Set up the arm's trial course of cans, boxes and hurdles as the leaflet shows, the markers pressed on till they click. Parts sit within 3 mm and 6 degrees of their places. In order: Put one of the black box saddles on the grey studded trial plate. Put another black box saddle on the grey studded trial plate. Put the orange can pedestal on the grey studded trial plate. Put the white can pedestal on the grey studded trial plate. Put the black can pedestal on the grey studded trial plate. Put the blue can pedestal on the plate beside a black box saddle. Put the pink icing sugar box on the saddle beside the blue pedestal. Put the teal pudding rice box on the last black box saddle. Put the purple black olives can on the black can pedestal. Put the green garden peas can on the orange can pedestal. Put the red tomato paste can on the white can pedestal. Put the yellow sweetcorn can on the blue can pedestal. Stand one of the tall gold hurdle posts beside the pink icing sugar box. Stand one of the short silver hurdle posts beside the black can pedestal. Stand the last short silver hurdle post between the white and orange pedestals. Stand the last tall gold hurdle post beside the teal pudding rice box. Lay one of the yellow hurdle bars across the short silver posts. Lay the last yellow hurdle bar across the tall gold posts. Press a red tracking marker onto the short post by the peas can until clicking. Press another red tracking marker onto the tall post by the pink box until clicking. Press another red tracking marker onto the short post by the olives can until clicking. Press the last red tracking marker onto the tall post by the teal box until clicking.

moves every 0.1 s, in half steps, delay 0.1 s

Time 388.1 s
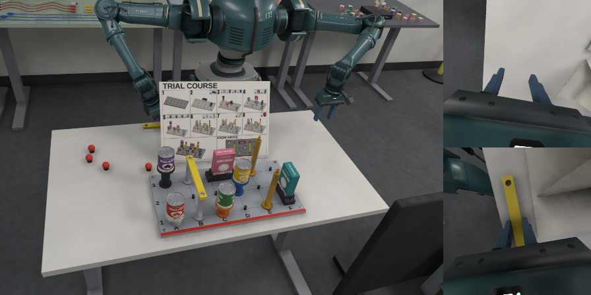C541 R475735546540591510525500403021e414637585 L633703541501600500405500469052e674626600

R501454502
R502426499
R502408499e502496564
R500398500
R500394500
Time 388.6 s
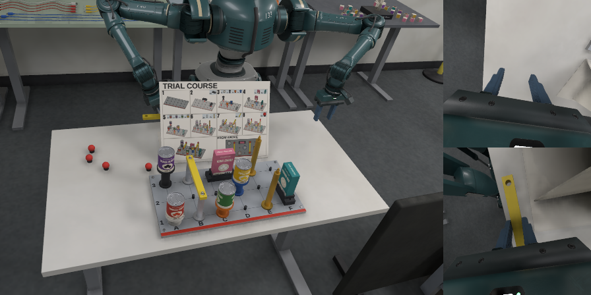C541 R475720546539591510525500403021e414636596 L633703541500600500405500469052e674626600

R500392500
R503390501e504508531
R503390501e502514516
R505392496502502499500e500510500 Le501500502
R516396487502506499500e493506473
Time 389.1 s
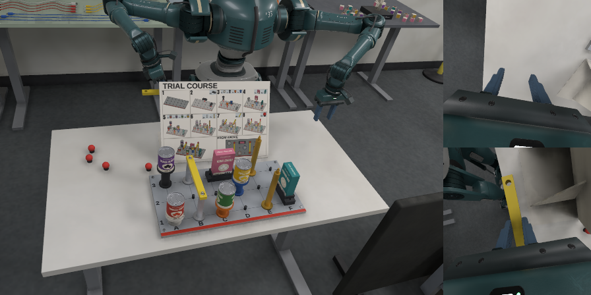C541 R475690547539592510525499403021e416636607 L633703541500600500405500469052e674626600

R531400475502512499500e491504447 Le501500502
R540406466501518497500e490500428
R548418459499520498500e493496414
R558444451499524498500
R566468445500530500500
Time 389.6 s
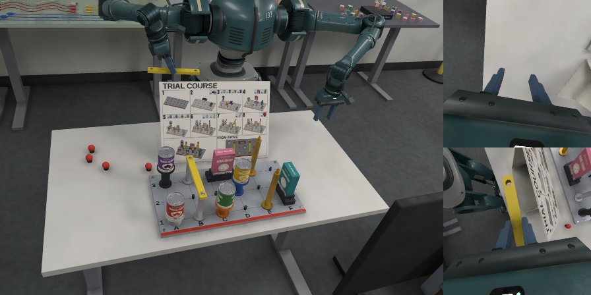C541 R484663539540591504511499401021e414636587 L633703541501600500405500469052e674626600

R574486437502536499500
R580496431499538498500
R581500428499538498500
R581500428499538498500
R582500430497538499500
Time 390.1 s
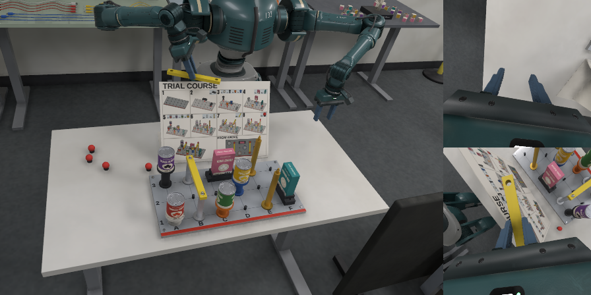C541 R504661521540591492477501403021e421634558 L633703541501600500405501469052e674626600

R580504431498538501500
R579512429498538501500e566498408
R579520429499538498500e567494421
R579524429497538499500e573500425
R577528430498538501500e582502430
